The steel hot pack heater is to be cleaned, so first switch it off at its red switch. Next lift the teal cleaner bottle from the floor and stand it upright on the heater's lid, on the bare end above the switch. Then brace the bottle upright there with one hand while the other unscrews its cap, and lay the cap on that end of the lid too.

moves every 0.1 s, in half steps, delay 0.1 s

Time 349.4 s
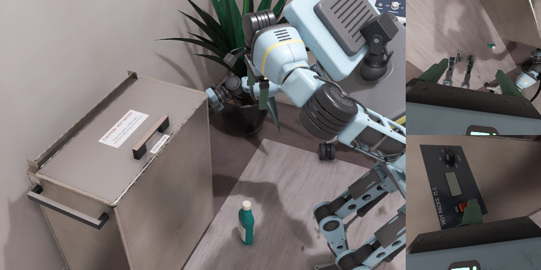C541 R474793629416544468534588531000e592754625 L529687511499600500481500598110e560650442

R559514535511494498500e548490521
R561530505521490495500e551492514
R560544479527488494500
R560554460532486493522
R560560450532484493500
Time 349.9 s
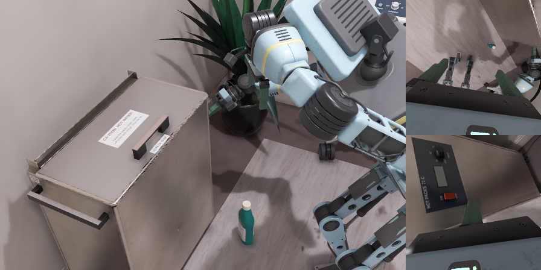C541 R490800632420552470534581548000e605752629 L529687511499600500481500598110e560650442

R559558451530484492540
R560558450530484492531
R559558451532484493540
R560560450532484493500
R559558451532484493500
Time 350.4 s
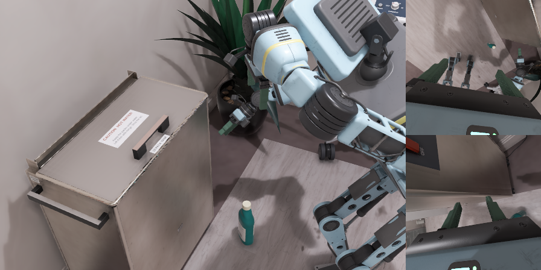C541 R506816618428565476530560574063e616750630 L529687511500600500481500598110e560650442

R559558451533486492500
R557558452533486492500
R558558454533484492500
R560558453533484492500
R558556454532486493500
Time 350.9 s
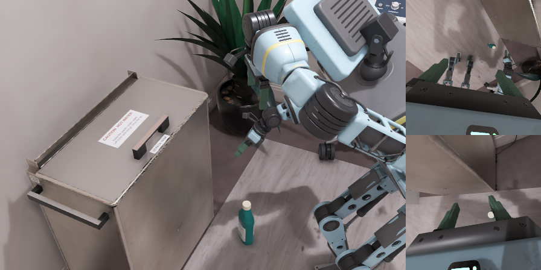C541 R522832605436576488521533592067e626758619 L529687511500600500481500598110e560650442

R558556454530486492500
R555554456530486492500
R551550458529486493500
R539538469523490494500
R525524480515494497500
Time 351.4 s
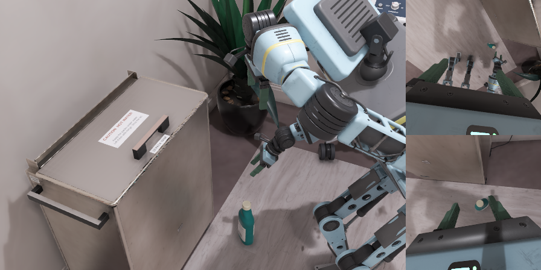C541 R536846593442581501509505599067e636766600 L529687511499600500481500598110e560650442

R512512489508496497500
R505504497502498499500
hold
hold
hold
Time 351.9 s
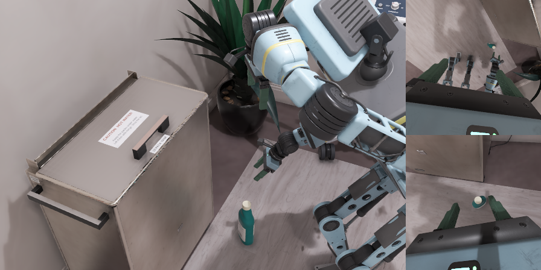C541 R539849591443582504507500600067e638767596 L529687511499600500481500598110e560650442

R500508500e501508494 L500508500e493516500
R503520501e500518493 L500520500e484540498
R503532501e501528494 L497532499e480556499
R501540502502500499500e499536496 L497542499e480562499
R503550501e496542493 L500552500e480568499
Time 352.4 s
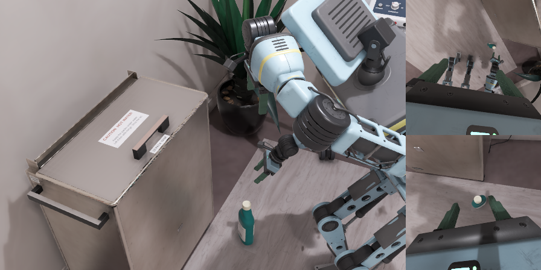C541 R539854591443582504507500600067e638770595 L529692511500600500481500598110e557657441

R500552500e496542493 L500552500e482566498
R500550500e496542493 L500550500e483562500
R500544500e498538497 L500544500e486556500
R500542500e499538498 L500542500501500497500e488552501
R498540501e499538498 L498542501e488550501
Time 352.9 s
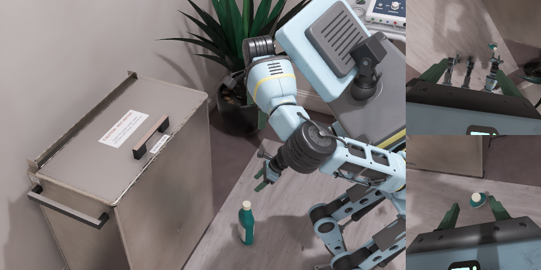C541 R540867591443582504507500600067e637781593 L529706511500600500481500598110e552674441

R500542500e498538497 L496546501e487552499
R500538500e499536498 L494546499501500497500e487550499
R500542500e498538497 L493552497e486552497
R498540501e498538497 L491554497499500496500e486552497
R500540500e498538497 L489556498501500494500e486554497
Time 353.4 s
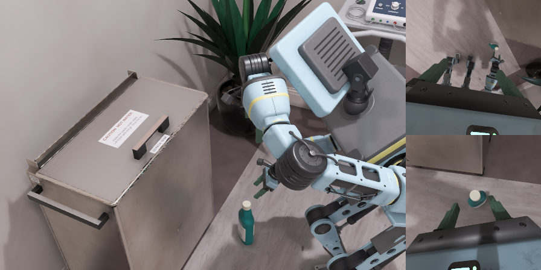C541 R540879592443582504507500600067e637791592 L527719510502600501481500598110e549688441

R499538498e499538498 L489554498e486552497
R499540498e499540498 L489556498502500496500e486556497
R497538499e499540498 L489554498501500494500e484556498
R497530499e502538499 L492544498e486550500
R497518499e503526501 L496528501e491532501
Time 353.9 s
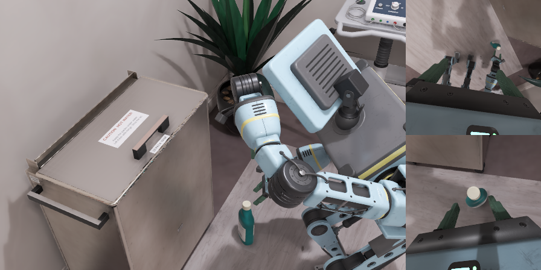C541 R539889591443582504507500600067e636802592 L524734510507600502481500598110e545703440

R498506501498500501500
R498500501 L500502500
hold
hold
hold
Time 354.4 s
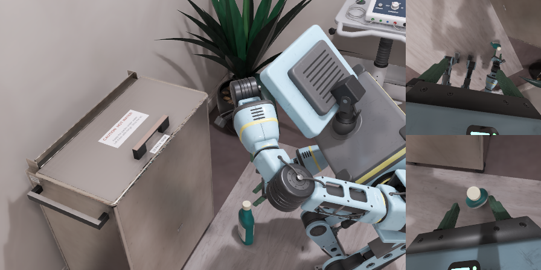C541 R539890591443582504507500600067e636805592 L524736510507600502481500598110e544707440

R494514502
R485526503
R475538502
R472544502503500501500
R472542502
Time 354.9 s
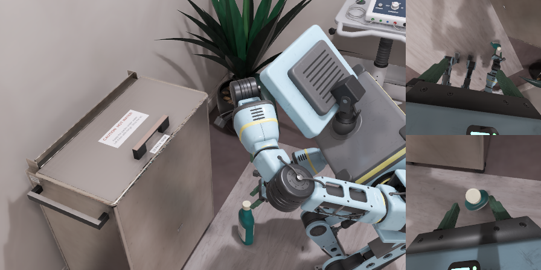C541 R535897592443582504507500600067e632808592 L524736510507600502481500598110e544707440

R477538501500502500491
R479530502
R486524500
R491512501
R498504501
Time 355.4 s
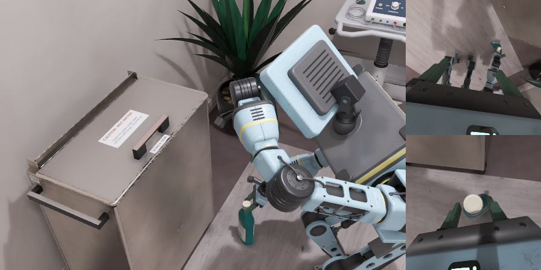C541 R529905592442582505508500600058e622812589 L524736510507600502481500598110e544707440

hold
R500500500500500500460
R500500500500500500460
R500500500500500500460
R500500500500500500460
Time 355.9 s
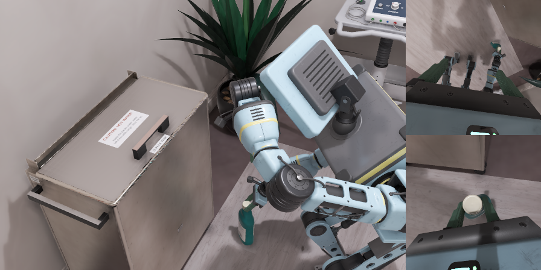C541 R529905593442582505508499600040e622812589 L524736510507600502481500598110e544707440

hold
hold
R502492499
R502482499
R497464499
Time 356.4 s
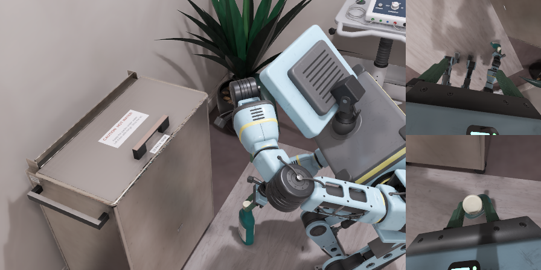C541 R530905592443582505508499600040e622812589 L524736510507600502481500598110e544707440

R494450502
R499444503
R501448502
R500460500
R502474499
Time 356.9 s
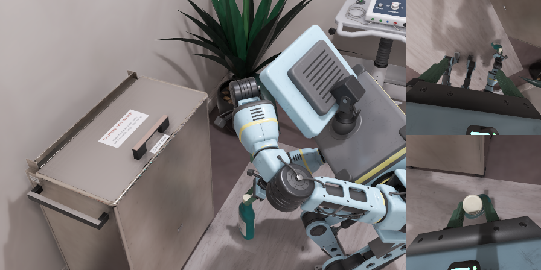C541 R529893593443582505508499600040e627810592 L524736510507600502481500598110e544707440

R503484501
hold
hold
hold
R495480496
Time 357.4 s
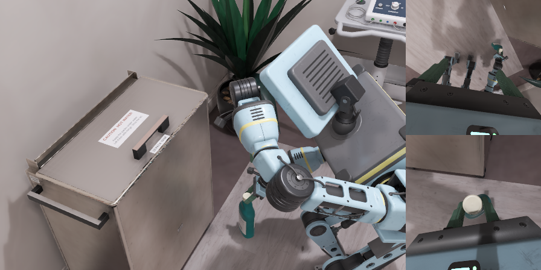C541 R529891593443582505508500600040e629809593 L524736510507600502481500598110e544707440

R489462491500498500500
R479438487
R474422483
R469406480499496503500
R467398476
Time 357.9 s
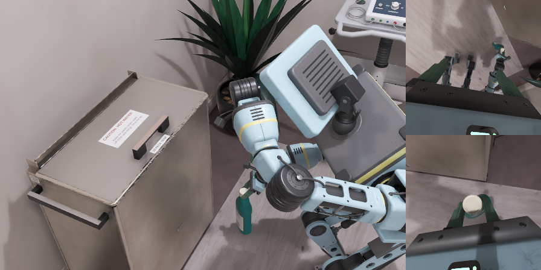C541 R526880590443582504507500600040e629808594 L524736510507600502481500598110e544707440

R464392476501496502500
R463392474
R464392476499498503500
R464392476498496501500
R464392476
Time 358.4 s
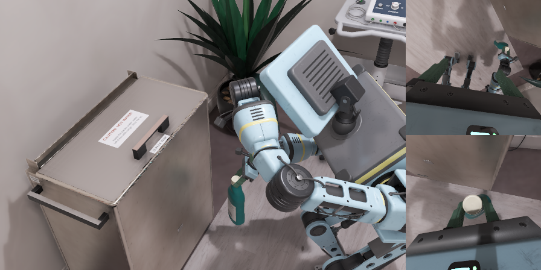C541 R516854583443582503504499600040e624809596 L524736510507600502481500598110e544707440

R464392476499496503500
R467394476499496503500
R470392477
R474392479501496502500
R474390479
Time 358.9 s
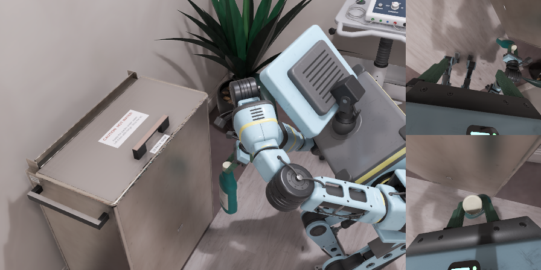C541 R506823576443582501501500600040e606812599 L524736510507600502481500598110e544707440

R476390482500496500500
R476388482498496501500
R480388485499496503500e386472509 L495500503504504507500e506488494
R482390483499496503500e387446547 L488500508507508514500e508478487
R486396486501496502500e394408590 L482498509507512522500e509482484
